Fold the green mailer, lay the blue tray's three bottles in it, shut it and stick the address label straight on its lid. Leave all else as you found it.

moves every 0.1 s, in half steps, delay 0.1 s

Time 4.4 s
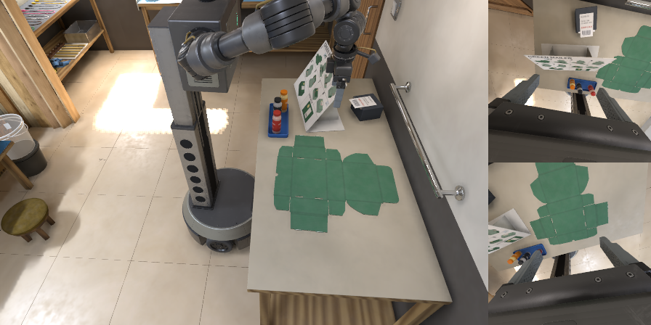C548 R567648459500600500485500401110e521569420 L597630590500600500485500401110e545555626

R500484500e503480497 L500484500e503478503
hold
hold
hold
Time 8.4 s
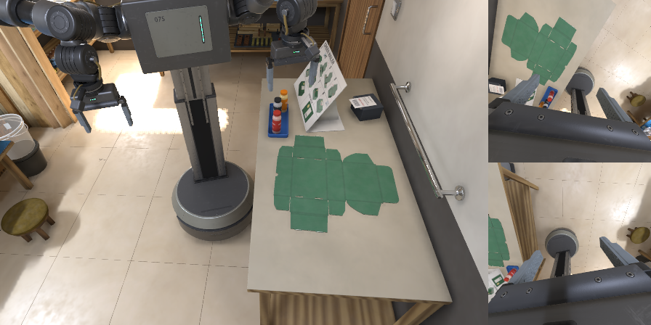C548 R395645422500600500402500480110e342566451 L528627439500600500402500481110e544552499

B530500492
B538500490
B545500488
B551500488
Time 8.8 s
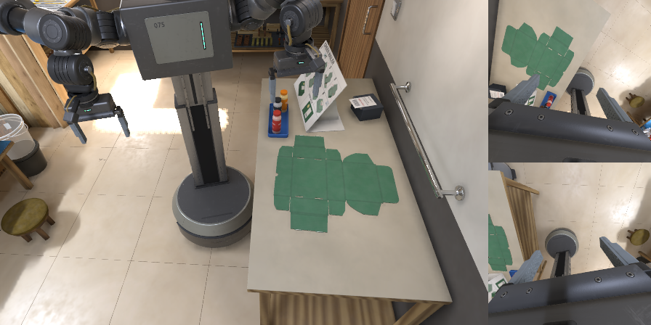C548 R395645407500600500402500482110e343566437 L528627420500600500402500483110e546552481

B556499487
B561499486
B564499486
L500502494 B566499488
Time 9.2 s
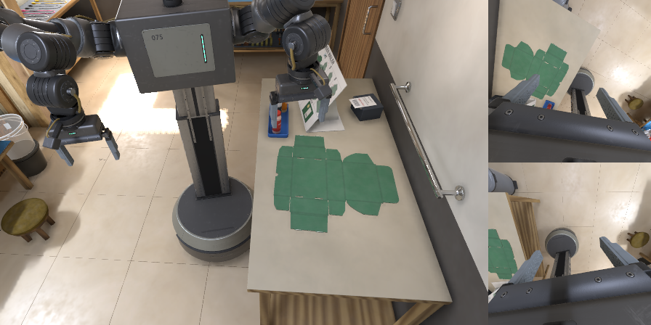C548 R394645383500600500401500486110e343566416 L528627392500600500401500487110e548552451

R499502499 B569499486
B567499487
B566499487
B563499488
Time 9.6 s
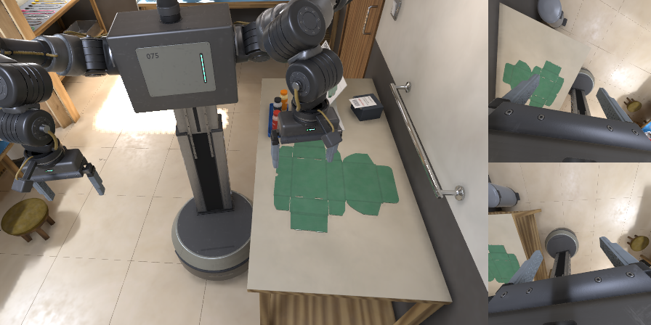C548 R391646355500600500400500490110e342566390 L526628358500600500400500491110e548552418

B559499488
B554499489
B549500491
B542500493
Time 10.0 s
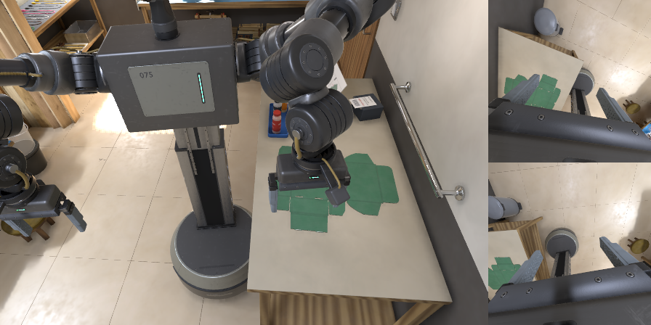C548 R389646333500600501400500494110e340566370 L523628331500600500400500494110e548552391

B535500493
B526500493
B518500496
B510500498
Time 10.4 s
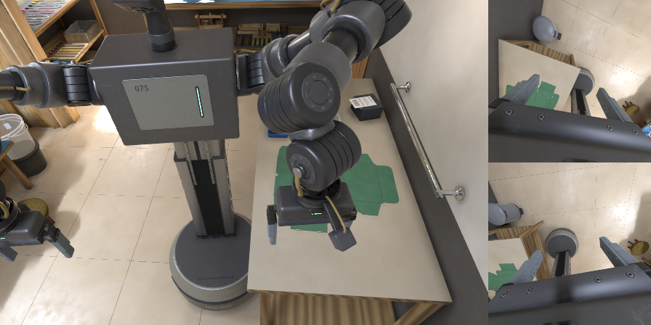C548 R387646322500600501400500496110e339566360 L522628318500600501400500496110e547552376

B502500502
B499500509
B499500517
B499500525
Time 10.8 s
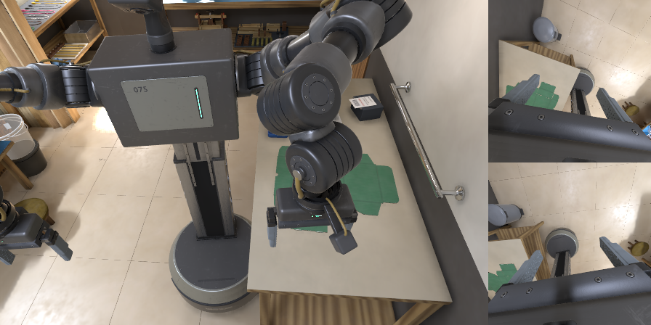C548 R389645321500600500400500493110e341566357 L524627320500600500400500494110e548552378

R504500496 B499500532
R504500496 L504502499 B499500539
B499500545
B498500551
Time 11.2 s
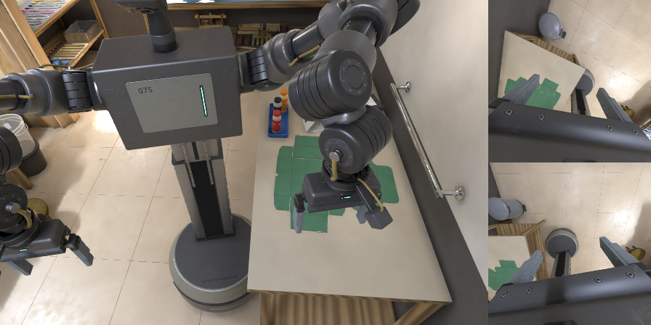C548 R405646315500600500402500482110e353566347 L539628330500600500402500483110e556552391

B498500557
B497500563
R503500500 L501500501 B497500568
R503500500 B497500572
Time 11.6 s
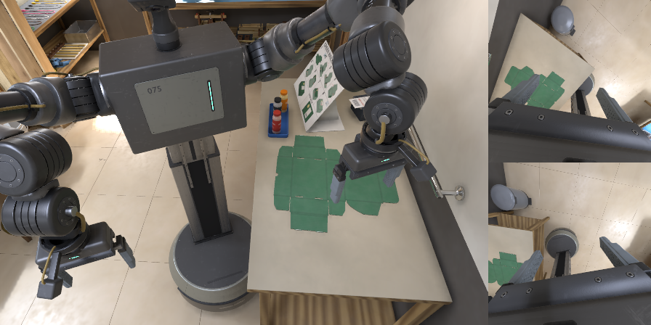C548 R430645312500600500406500465110e373566333 L559627351500600500406500465110e565552414

L503500503 B498500576
B498500578
B497500582
B497500583
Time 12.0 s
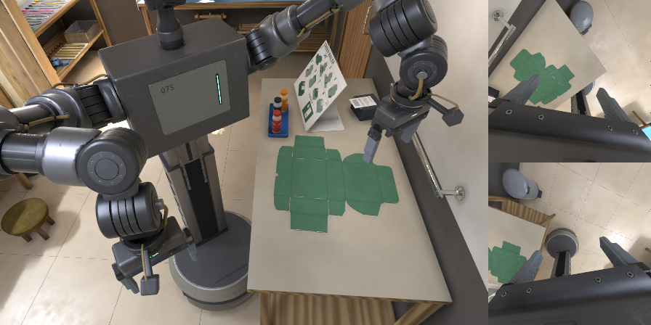C548 R463646314500600500417500444110e403566321 L579628381500600500417500444110e571552444

B497500585
B497500585
R501500501 B497500584
B497500583
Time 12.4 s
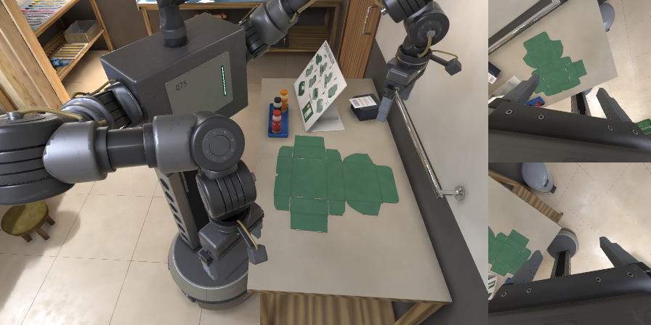C548 R497645325500600500434500425110e437566316 L592628419500600500434500425110e568552478

B497500581
B497500578
B497500576
B497500572
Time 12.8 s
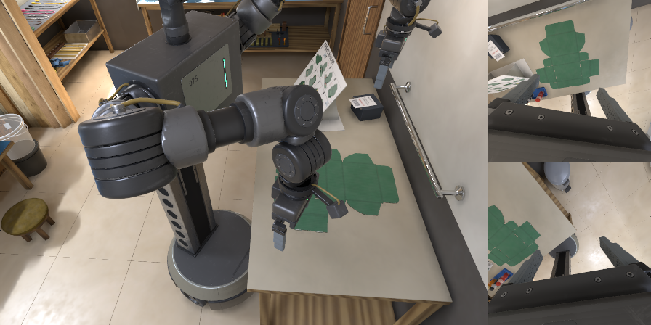C548 R525646342500600500454500411110e469566320 L595627456500600500453500411110e558552508

B498500567
B498500561
R497500497 L500500497 B498500555
B498500550
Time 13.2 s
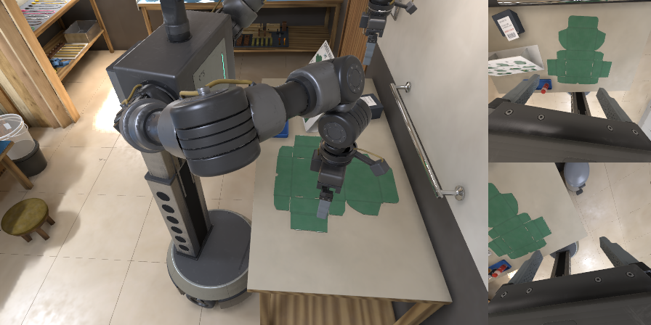C548 R544646360500600500471500404110e493566327 L592628486500600500471500404110e545552529

B498500544
B498500536
L499498499 B499500529
B499500522
